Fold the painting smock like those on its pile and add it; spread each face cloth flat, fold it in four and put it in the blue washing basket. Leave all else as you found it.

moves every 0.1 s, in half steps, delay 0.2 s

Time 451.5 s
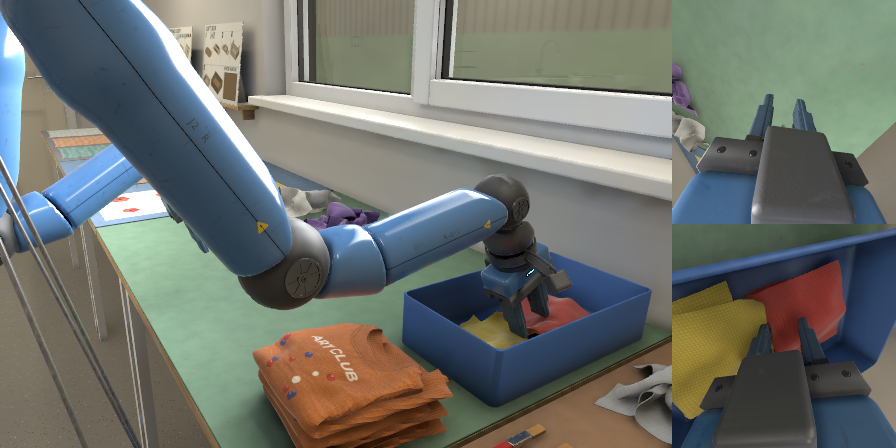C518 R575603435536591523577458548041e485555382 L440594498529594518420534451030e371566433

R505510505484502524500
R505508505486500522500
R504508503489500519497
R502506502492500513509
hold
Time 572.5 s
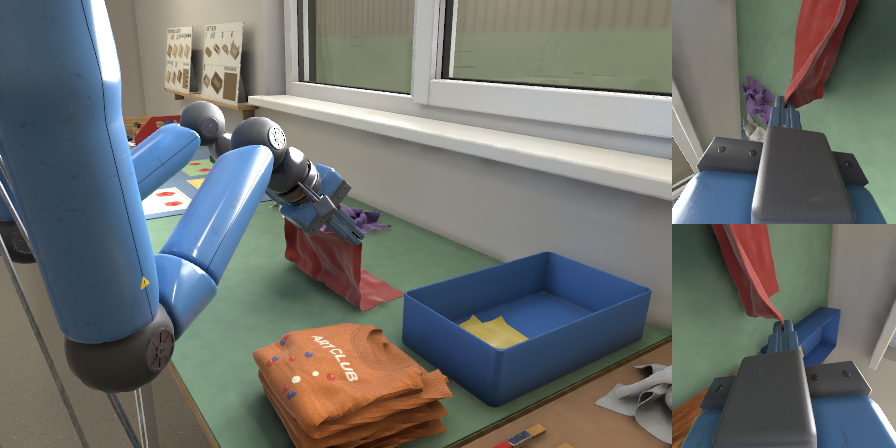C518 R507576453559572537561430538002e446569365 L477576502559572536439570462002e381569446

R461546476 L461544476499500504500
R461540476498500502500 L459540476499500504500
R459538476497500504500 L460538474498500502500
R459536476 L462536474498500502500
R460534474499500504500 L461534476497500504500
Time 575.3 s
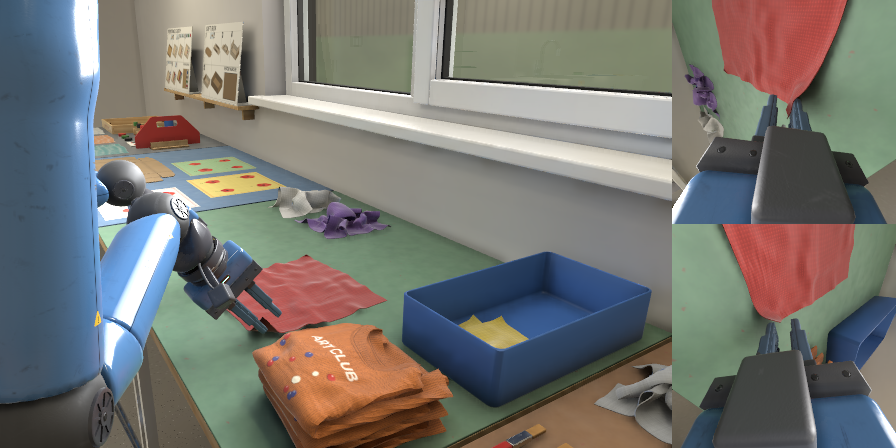C518 R474600432553578533566438541022e443566334 L444600481553578533433562459022e341554427

R491500495497500506500 L489498494497500506500
R487498492495500507500 L487498492497500508500
R483498489495500509500 L483498489495500507500
R481498489495500509500 L483498489495500507500
R483498489495500507500 L483498489495500509500
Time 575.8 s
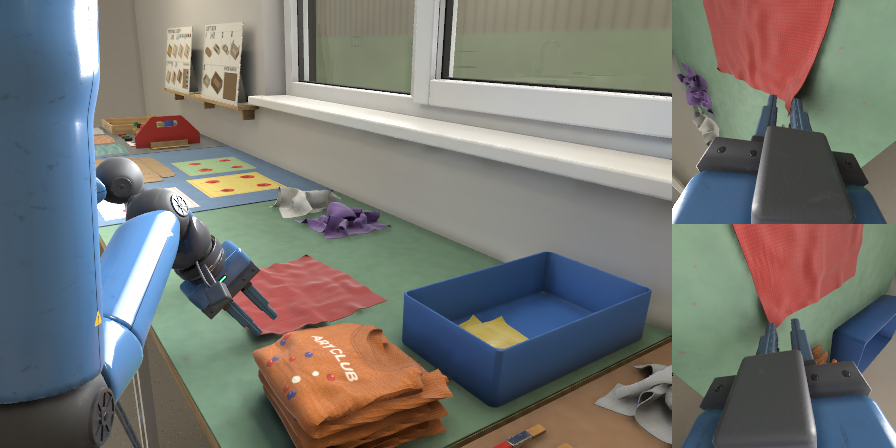C518 R472600431550581530569442543022e443566334 L441600480549581531431558458022e340553427

R487498492497500506500 L487498492495500507500
R491500495497500506500 L493500495497500504500
L496500497
hold
hold
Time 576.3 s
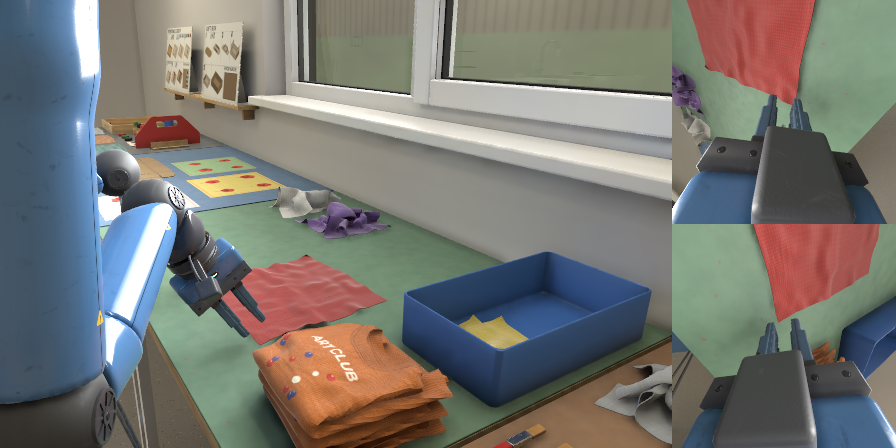C518 R468600428544586527573448545022e443566334 L437600477544585528427552455022e340553426

hold
R506498503498500502503 L504500503497500504503
R511498508497500506505 L509500505495500505504
R518498515495500509500 L519498511495498509500
R525500520492498511506 L524498516492498513500
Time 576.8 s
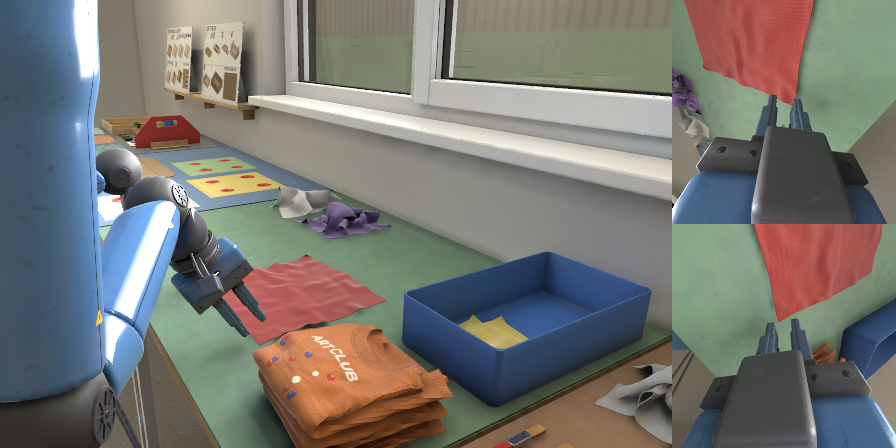C518 R468600429543587526573450546022e443566335 L438600478543586527426550455022e341553426

R531500523490498515500 L531500521489498517500
R535498526489498519500 L535500524487498518504
R538498530489498519500 L537498524487498518500
R538498530489498519504 L537498524489498519500
R536498528489498517500 L535498524489498519500
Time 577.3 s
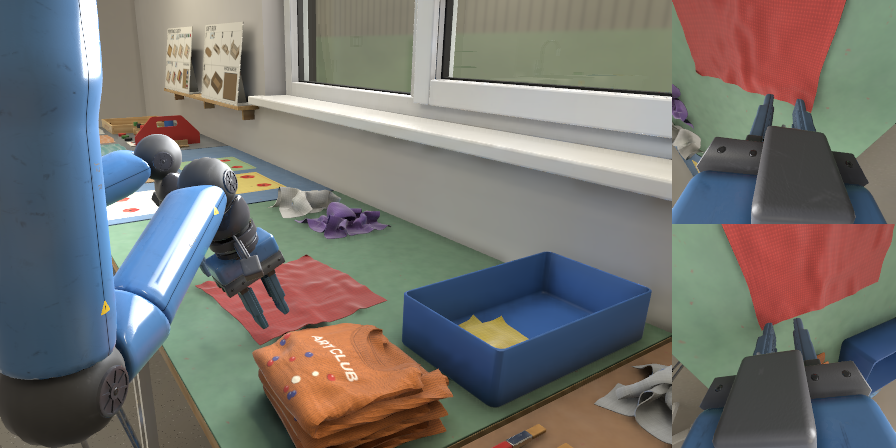C518 R476599435530594519579465551028e441569348 L445599483530594519421535449030e358563434

R535498526490498515500 L533498521489498517500
R533502525490498515500 L533502521490498515500
R534506527490498515500 L533508521490498515503
R534510527490498515500 L533512521490498515500
R533514525492498513500 L531514521490498515500
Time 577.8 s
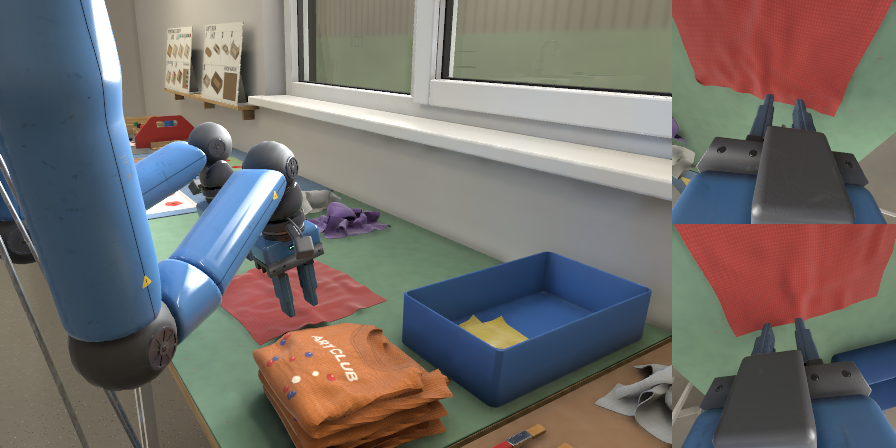C518 R486600443514599509582483555032e447569366 L455600489514599509418517445030e380569445

R527518520492500511500 L526516518492498511500
R518518513493500509500 L519518511495500509500
R509516507495500507500 L509518505495500507500
R504516503497500506500 L504514503497500506500
R502512500 L502512500
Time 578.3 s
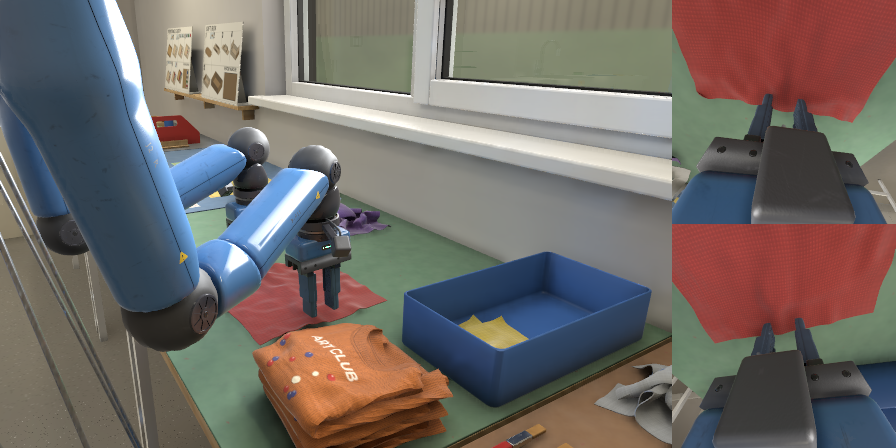C518 R493604448503600501582497557032e454566379 L462605494502600501418502443033e394569454

R502510500498500502500 L502510500498500502500
L500506500
hold
L500500500500500500497
L500500500500500500496
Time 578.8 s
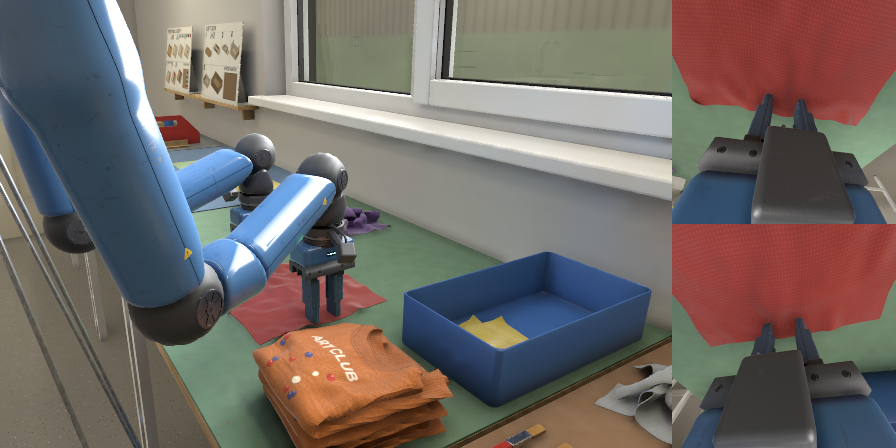C518 R494607449500600499582500557032e456565381 L463607494499600499418499443033e396568455

L500498500500500500509
hold
L500500500
hold
hold
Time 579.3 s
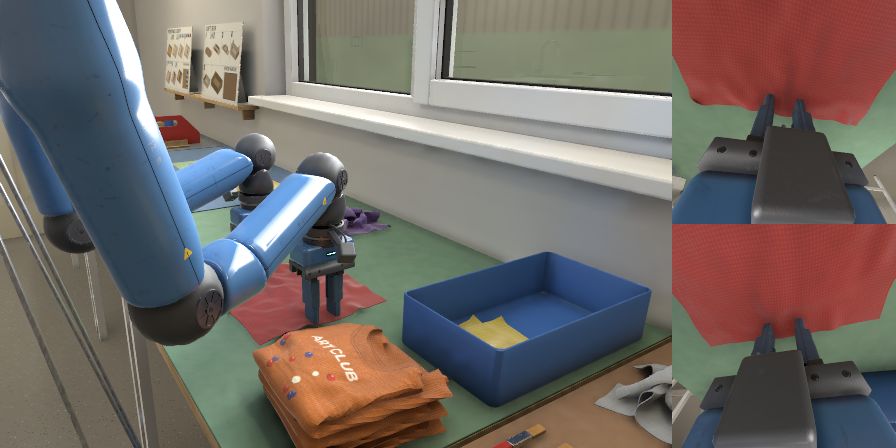C518 R494607449500600499582500557032e456565380 L463607494499600499418499443029e396568455

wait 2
R500502500 L500502500
R500504500 L500504500
L498506500
R500502500500500500493 L498504500500500500493
L498506500
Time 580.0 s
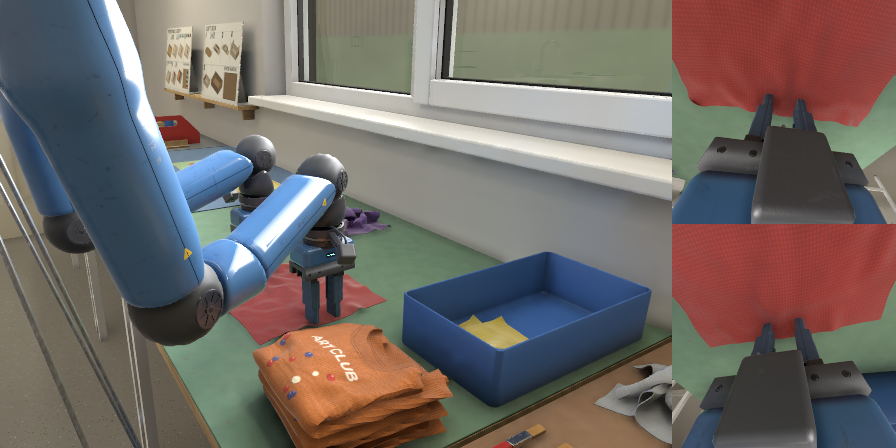C518 R494608449500600499582500557032e456565380 L463608494500600499418499443032e396568455

R500502500
R500504500500500500504 L500506500500500500504
L500504498
R500504500
R500506500500500500494 L500506500500500502494
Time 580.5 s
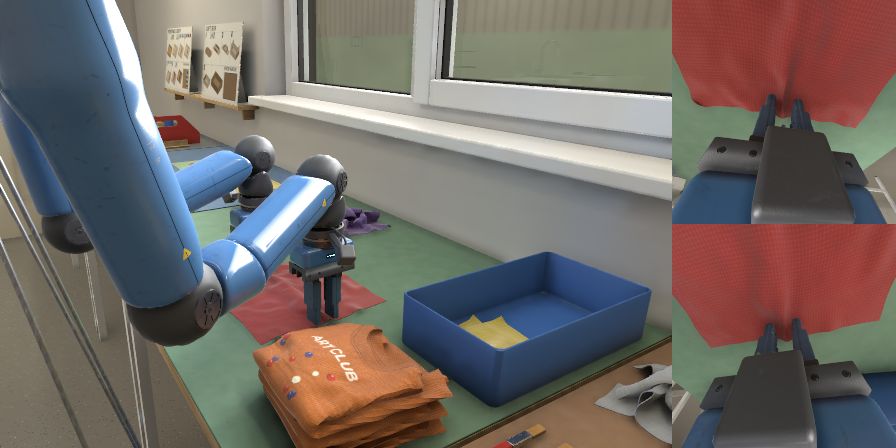C518 R494608448500600500582500557025e456565380 L463608494500600500418500443025e396568455

hold
L500504500
R500504500
hold
hold
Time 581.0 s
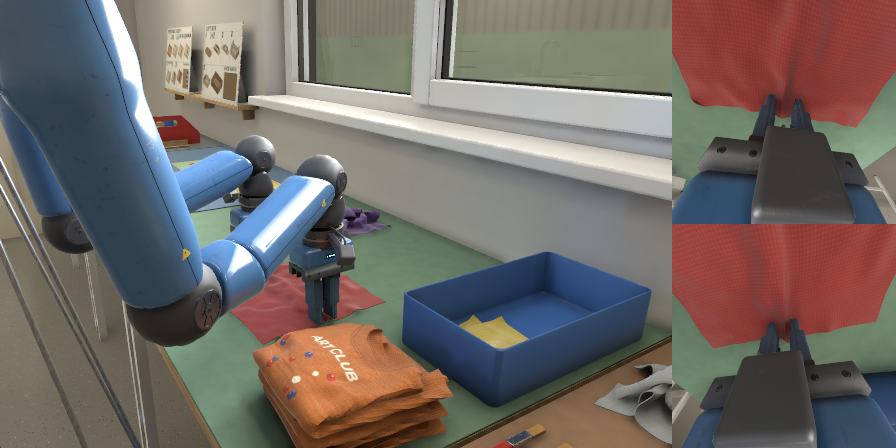C518 R494608448501600500582500557019e456565380 L463608494499600500418500443024e396568455

R500506500500500500493 L498504500498500500493
hold
R500504500 L500506500500500500500
hold
R500506500500500500496 L500506500500500500496
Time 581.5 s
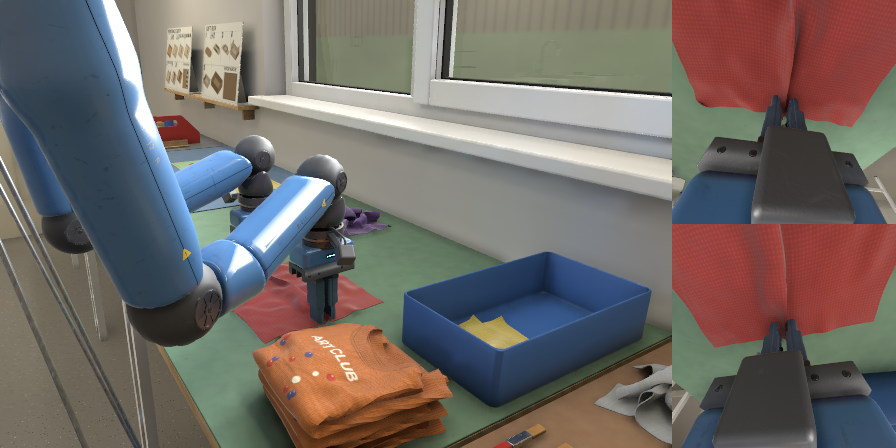C518 R494608448501600500582500557012e456565380 L463608494500600500418500443012e396568455

hold
L498504500
R500504500
R500504500500500500495 L500504500500500502495
hold
R500506500
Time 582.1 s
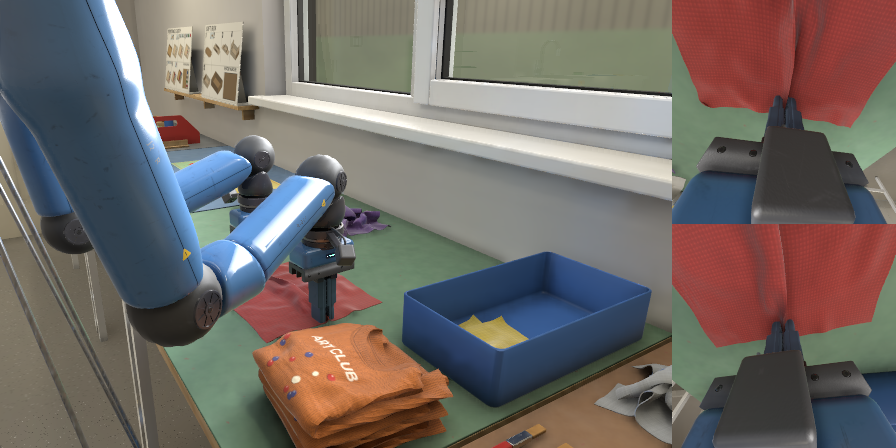C518 R494608449501600500582500557003e456565380 L463608494500600500418500443003e396569455

hold
hold
R500504500 L500506500498500500500
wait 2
R500500500502500500500 L500500500502500498500
R502494500503500496500 L500494502503500496500
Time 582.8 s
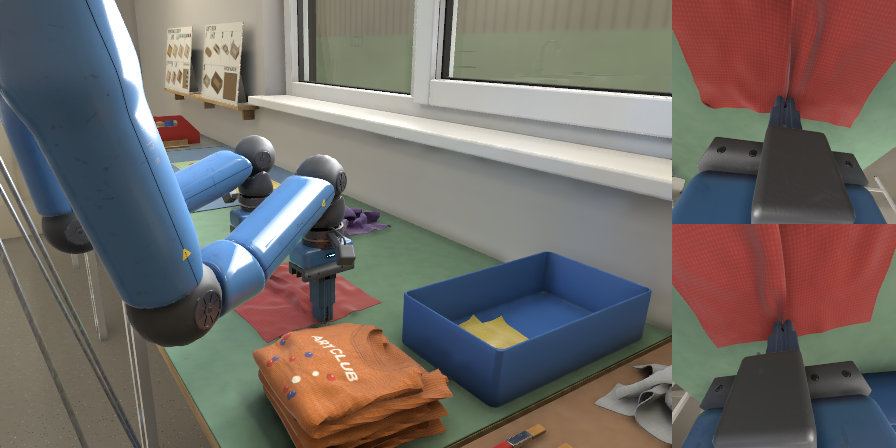C518 R494608449501600500582499557003e456565380 L463608494500600500418500443002e396568455

R502484500505500493500 L502484502505502493500
R502474500507500491500 L504474503508502489500
R504470501507500491500 L506472503508500489500
R506470503508502489500 L505470505508500489500
R507470505508502489500 L509468507508502489500
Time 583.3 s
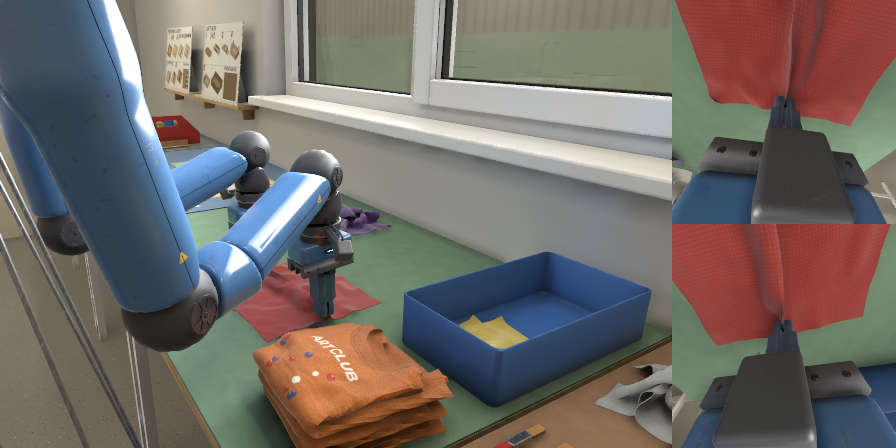C518 R494605449505600504582494556003e454566378 L463605494505600504417506444002e394569453

R511470506508500489500 L511468508508502489500
R513466508508500489500 L515466508508500487500
R517464509508502487500 L519464511508500487500
R519462511508502485500 L520462513508502487500
R520462513508502487500 L522462514508502487500
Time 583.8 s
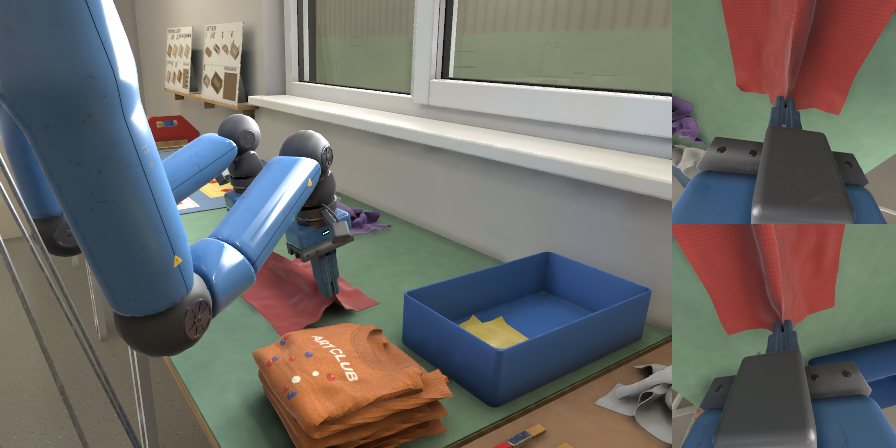C518 R497596450515598511581481555003e453566377 L466596496516598511418519445002e393569453

R520464513508500487500 L522464514508500487500
R521466511508500487500 L522466514508500487500
R519468511508502489500 L520468513508502489500
R519468511508502489500 L520468513508502489500
R520468513508502489500 L522468514508502489500
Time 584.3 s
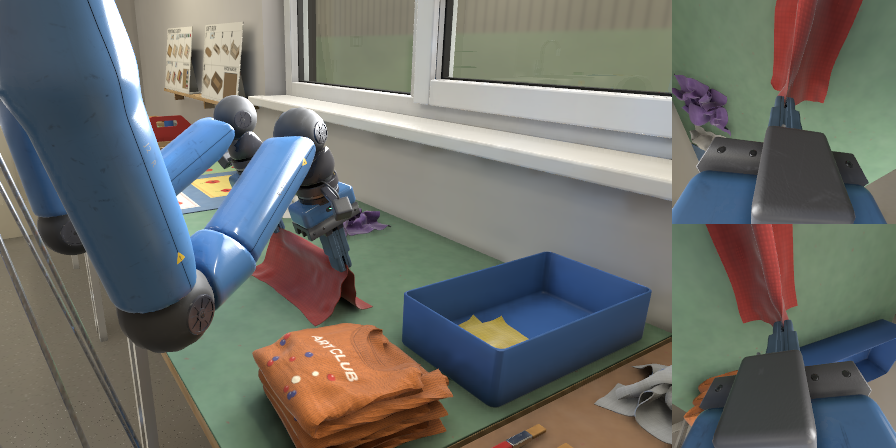C518 R502586453528594518579467552003e454566379 L472586500528594518421533448002e395569454

R520468513506502489500 L524468516508502489500
R520470513506502489500 L524470516508502489500
R520472513506502489500 L524472514506502489500
R519474511505502491500 L521474511505500491500
R515478510507500491500 L517478511505500491500
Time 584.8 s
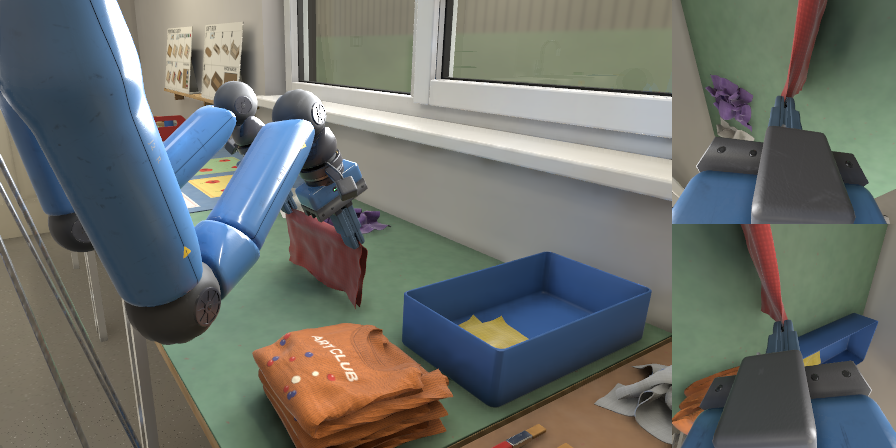C518 R508577457537590524576456548003e455565381 L478577504538590524424544452002e398568456

R511486506505500493500 L513486508505502493500
R508492503503500492500 L507492505505502493500
R502498500505500495500 L502498500505500495500
R496504499505500495500 L496504497503500494500
R494508497 L494508497503500494500
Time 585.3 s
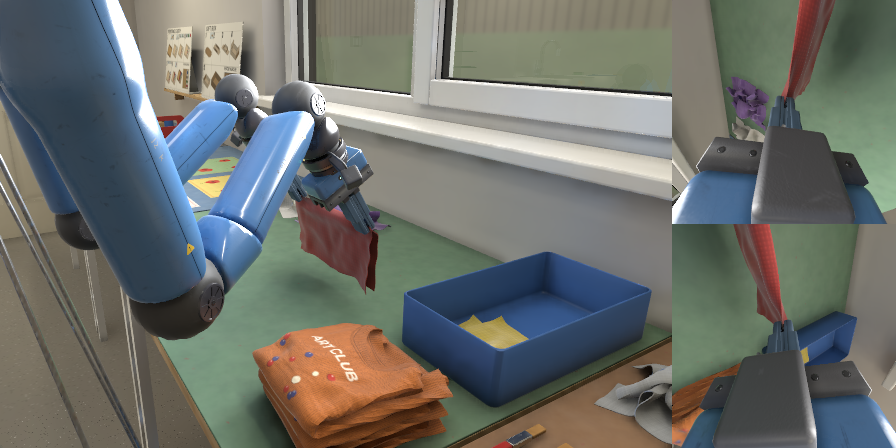C518 R512572459544585527572448545003e455565382 L482572507545585527427553456002e400568457

R491512495503500496500 L491512495503500496500
R489516492503500496500 L489516492503500496500
R489518492503500496500 L489518492
R487522492503500496500 L487522492503500496500
R485522492503500496500 L485522492503500496500
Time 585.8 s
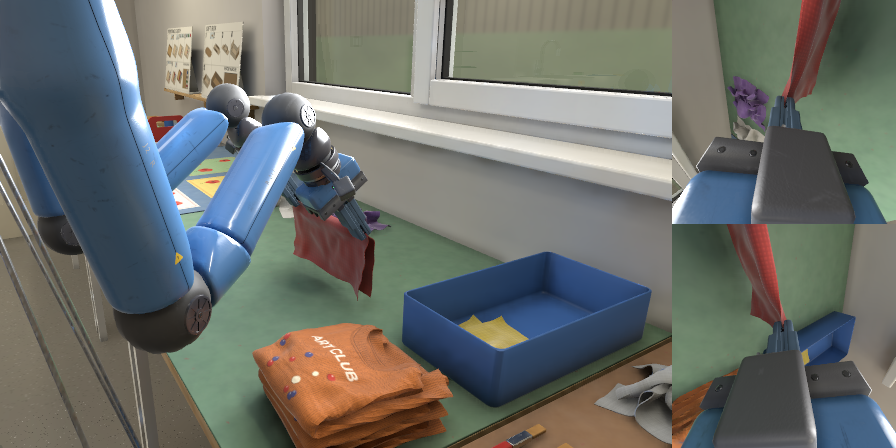C518 R510575458548583530570444543003e453566378 L481575506548582530430557457002e394569453

R481524489503500494500 L481524489503500494500
R480528487503500492500 L480526487503500494500
R476532484503500492500 L476530484505500493500
R472534482505500493500 L472534484505500493500
R469536481505500493500 L469538481505500493500
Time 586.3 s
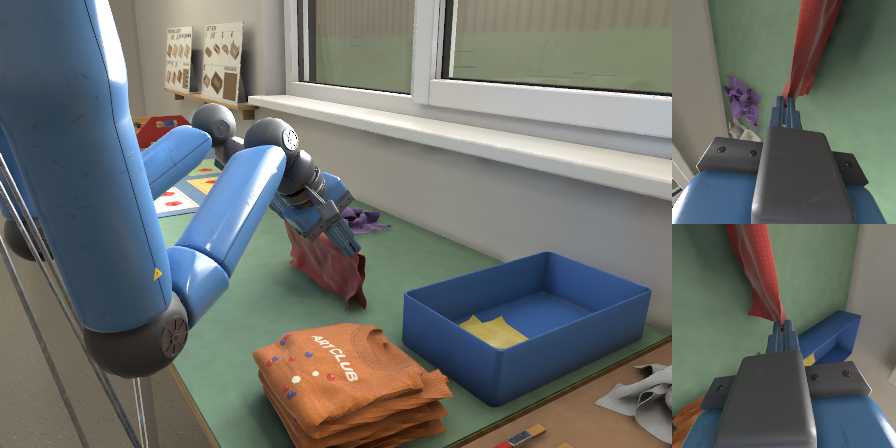C518 R506581456551580532568440542003e448568369 L477581503551580531432560458002e384569448

R467538481505500495500 L467538479505500493500
R467536479503500496500 L467536479503500494500
R469534479503500496500 L469536481501500496500
R470534481 L469534481
R469534481 L469532481
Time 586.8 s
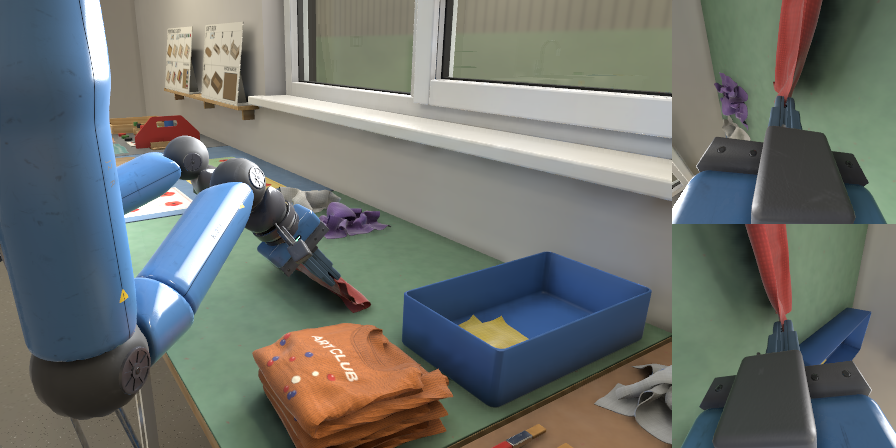C518 R497592450556575535564434539003e442569356 L468592497556575535436566461002e367566438

R469532481 L469532481
R469530481 L469530481
R470526481 L470526481
R472520482 L472520482
R474514484 L474514484
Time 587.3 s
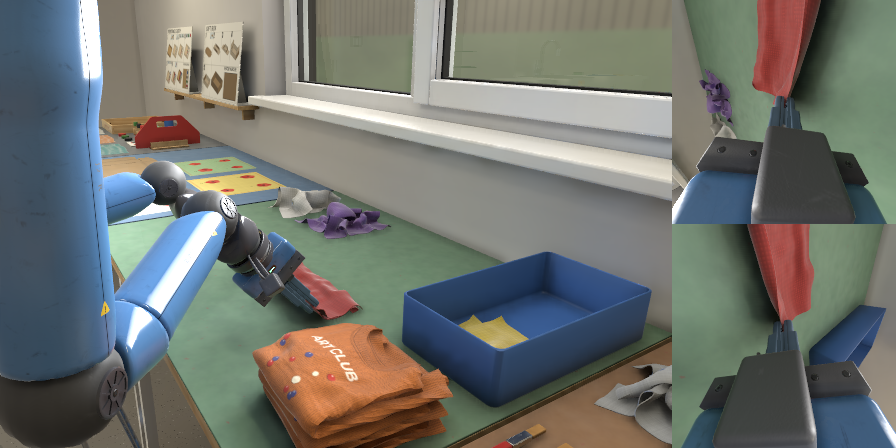C518 R488601445557574535563433539003e441568346 L459601492557575535437567461002e357562432

R474510484498500502500 L476510484500500502500
R476508486497500504500 L476508486
R480506487497500504500 L478506486497500504500
R483506489497500504500 L483504489
R489504494 L489504492
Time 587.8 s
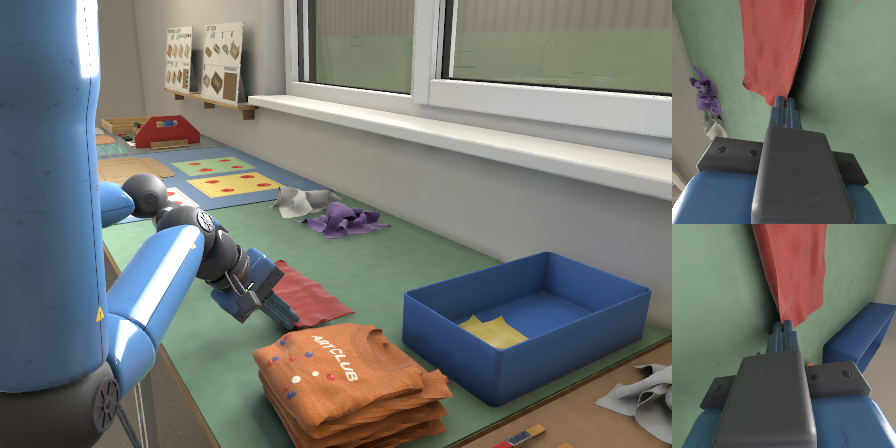C518 R481605440556575535564434540003e441568341 L452605488556575535436566461002e349559428

R494502497 L494502497500500502500
hold
hold
hold
R500498500498500502510 L500498500498500502510
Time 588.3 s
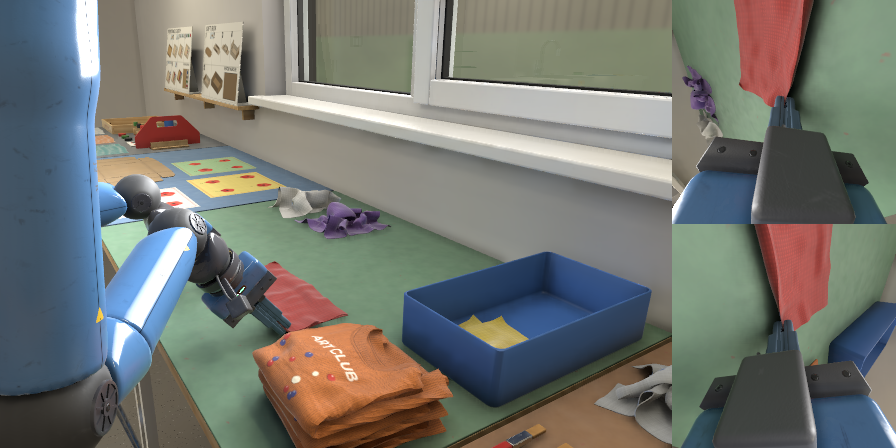C518 R478606439554577534565436540003e442567339 L449606486554577534434564460002e347557427

R498496500497500506518 L498498498497500506518
R496494497495500509500 L496496497495500509500
R495494495492500511528 L494494497492500511528
R494494497492500513500 L492494497492500511500
R493494495494500511500 L491494495492500511500
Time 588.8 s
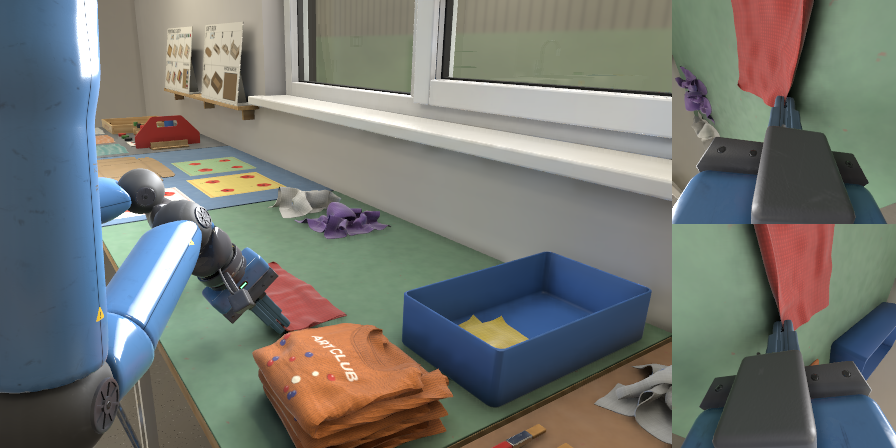C518 R478605438550581531569441542009e442568340 L448605486550581531431559458002e349558428

R487492492495500509500 L487492494495500509500
R481492489495500507500 L483492491497500508500
R481492489497500506500 L481492493497500506500
R485492492497502506500 L483492495497500506500
R490488497497506508500 L488490500495500505500
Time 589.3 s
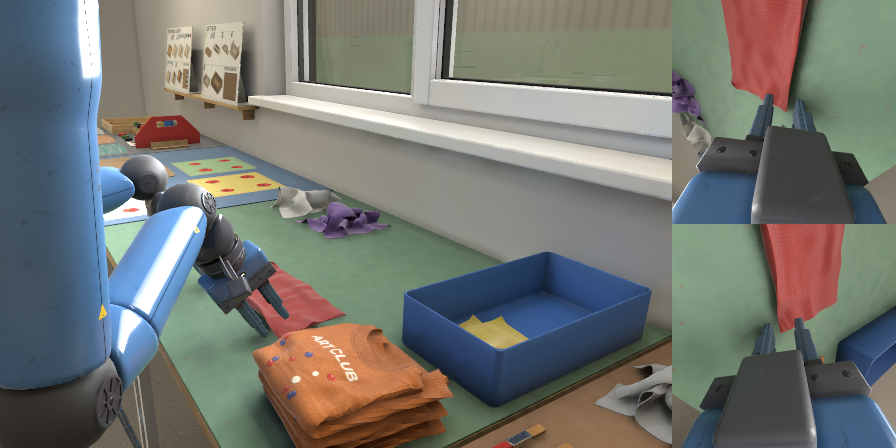C518 R474603436543586527573450545031e441568343 L445604484543586527426551455030e351559428

R495486503498510510500 L493488507495500505500
R497486508500516514500 L494488513497500506500
R496484512504522517500 L494488515497500506500
R494484515505528517500 L492486515497500506500
R494486515504532517500 L492484515497500508500
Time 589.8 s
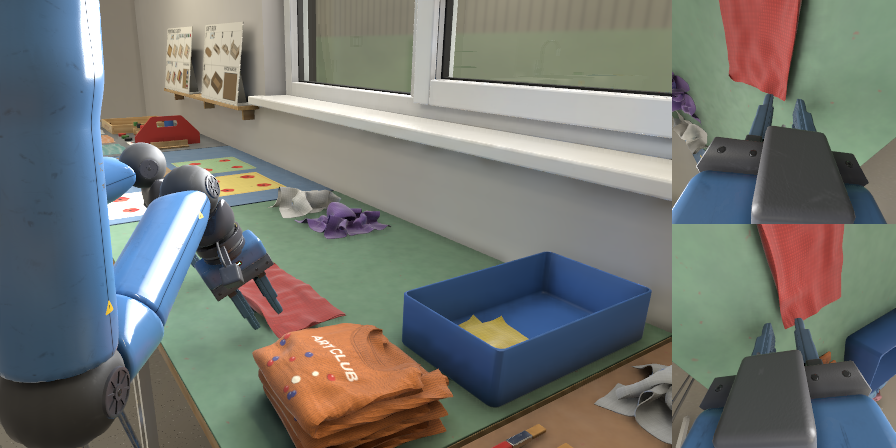C518 R472600436536591522582458538031e442568346 L442601485539589523424545453030e353560427

R493488517504532517500 L491486517495500507500
R493492519506532515506 L493488519
R495496521504530515500 L493490519497500504500
R496500524502530512512 L493490517497500506500
R499500530504532513500 L497492518
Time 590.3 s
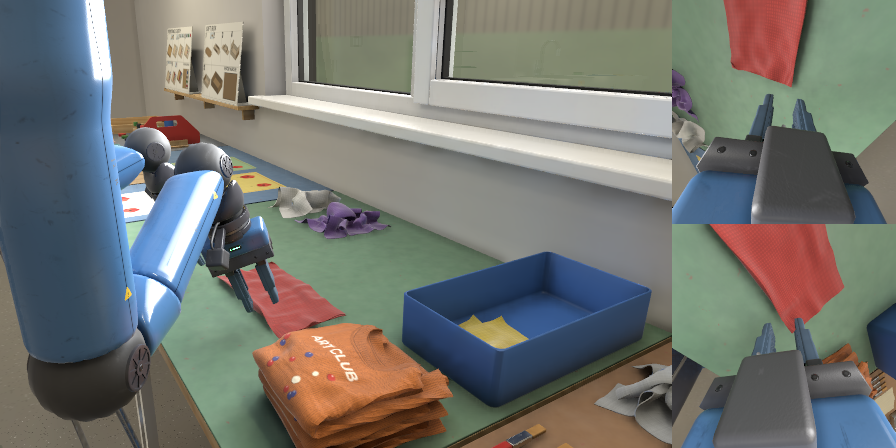C518 R470597441528595517595471509031e443569356 L440597490534592520422540452030e361563427

R501500533504534513516 L501494522499500504500
R504500537502534512500 L502496525497500504500
R504502539502534512506 L504496525497500504500
R506502539502534512500 L505496519
R506502537502534512506 L504496513500498502500
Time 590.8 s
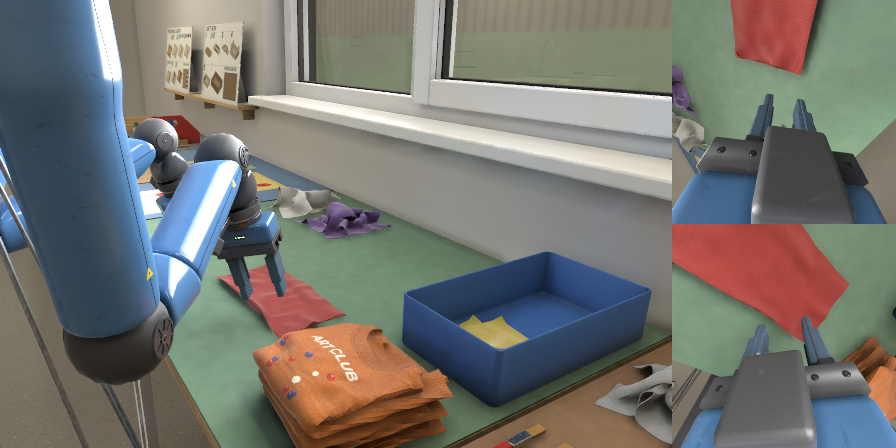C518 R471597450520597512596483478054e445568368 L439595496531593518420536451030e368565430

R505502535502534510500
R503502531502532510503
R506502527501532508500 L500500500
R506504525499534508504
R506508525499534508500 L500500500
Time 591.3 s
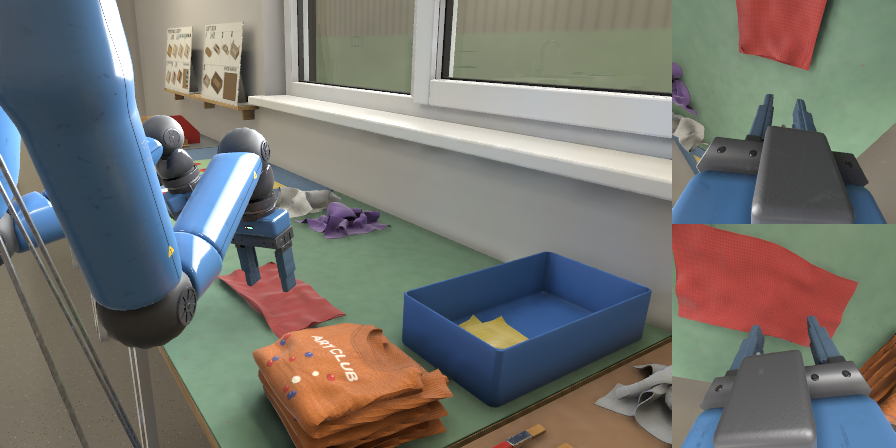C518 R472598460513599508585493448064e448566381 L440595498529594518420534450030e371566433

R506510525501534508504
R505512523501532508500
R503512519499530508504
R504512515499524508500
R502512510499518506500
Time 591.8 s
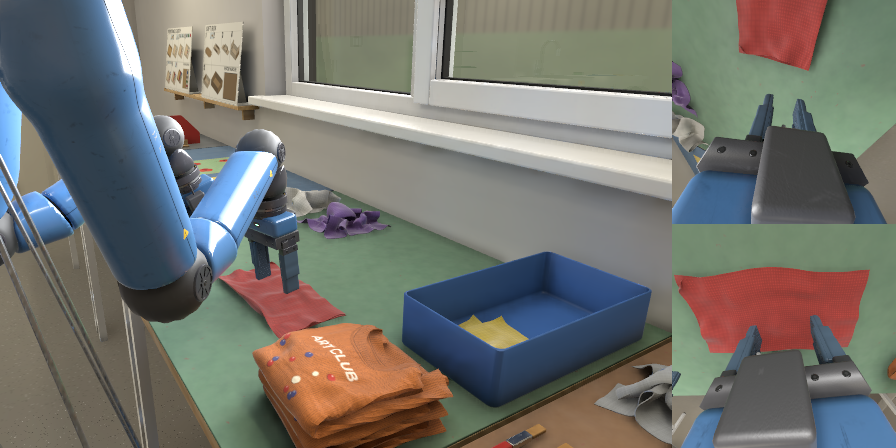C518 R474600466508600504566498425072e451563389 L440595498529594518420534450030e371566433

R503516509497512506500
R501518506497508506500
R500516502497504506500
R500512500499502504500
R500506502500502502500
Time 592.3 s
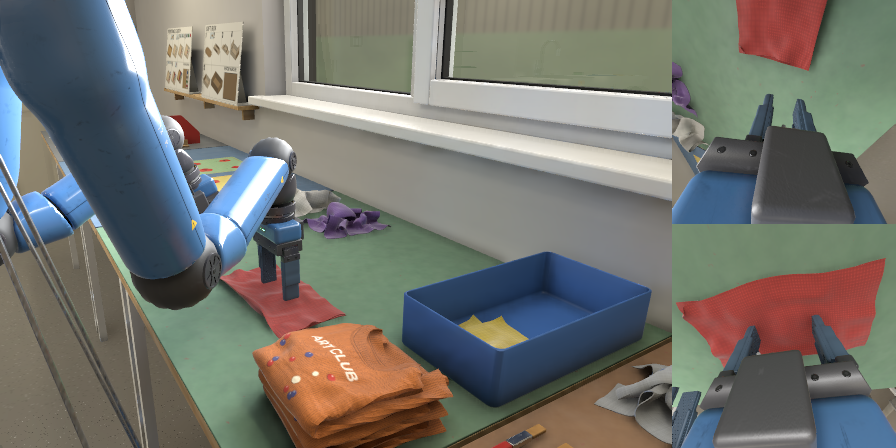C518 R474605469501600500553500415076e453561393 L440595498529594518420534450030e371566433

R500502500
hold
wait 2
R500502500
R500504500
R500504500
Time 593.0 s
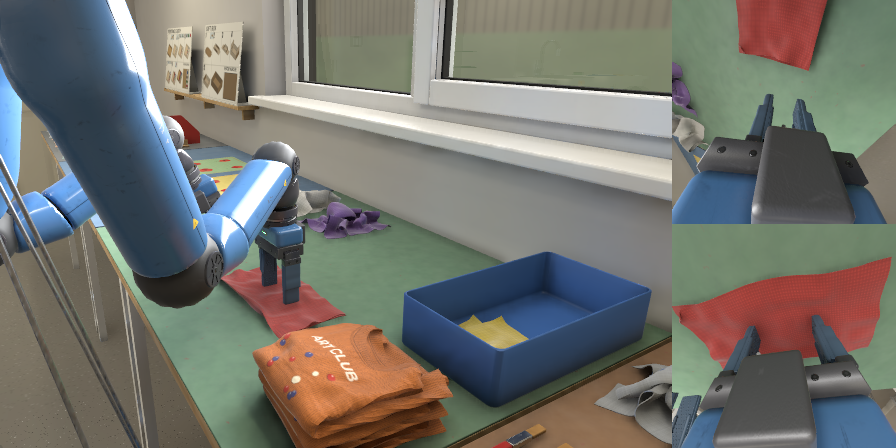C518 R475607469500600500552500415076e453561394 L440595498529594518420534450030e371566433

R500502500500500500491
hold
hold
hold
hold
hold
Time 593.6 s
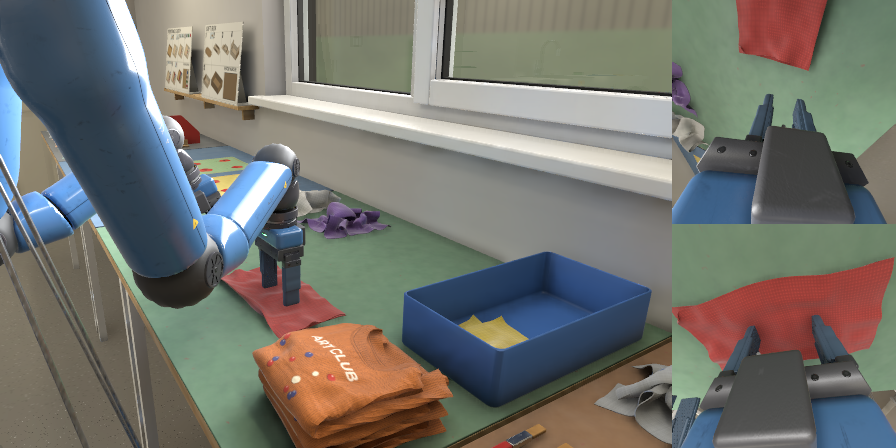C518 R475607470500600500552500415076e453561394 L440595498529594518420534450030e371566433

R500502500500500500492
hold
R500502500500500500492
hold
R500502500
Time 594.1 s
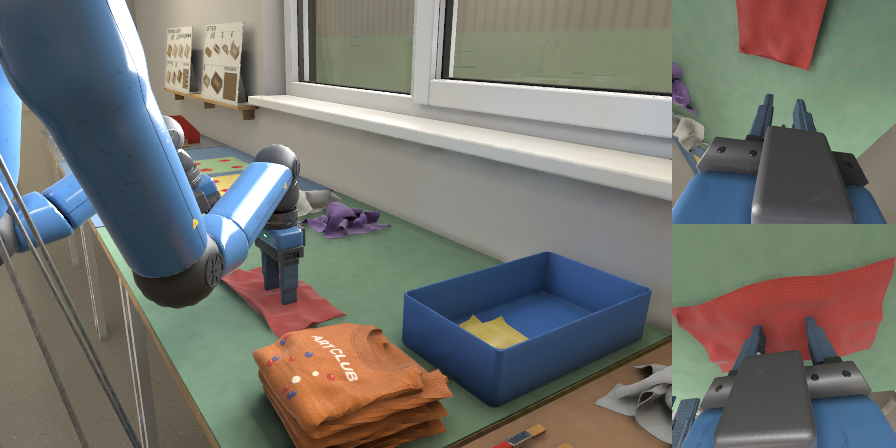C518 R475608470500600500552500415059e453561393 L440595498529594518420534450030e371566433

R500504500
R500506500500500500497
R500506498500500500496
R500506498500500500493
hold
R498508500500500500490
